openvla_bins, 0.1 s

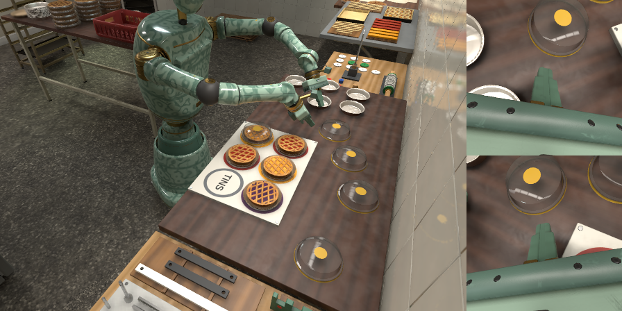R 329 -136 1253, 64 50 58, 16 65 -74, 0. L 404 -236 1367, 31 95 9, -87 32 -36, 0. Base. Camera 790, 0 -75 -66

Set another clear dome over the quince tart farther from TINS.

128 128 128 128 128 128 0 128 128 128 128 128 128 0 133 128 128
